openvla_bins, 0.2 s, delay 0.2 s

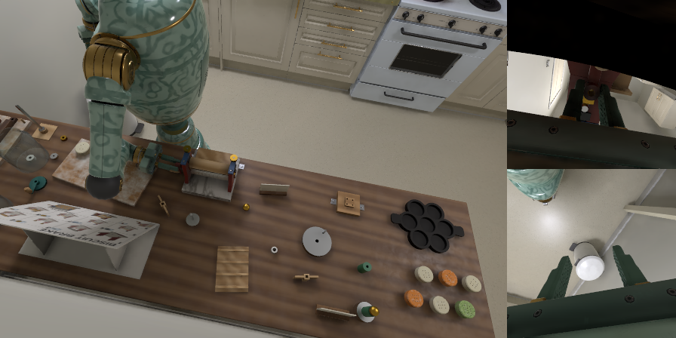R -670 -500 1208, -25 57 78, -76 39 -53, 59. L -297 -15 1069, 96 27 9, 19 -85 48, 21. Base. Camera 1014, 8 -48 -87

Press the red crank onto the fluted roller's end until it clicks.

128 128 128 128 128 128 137 129 128 128 128 128 128 0 128 128 128
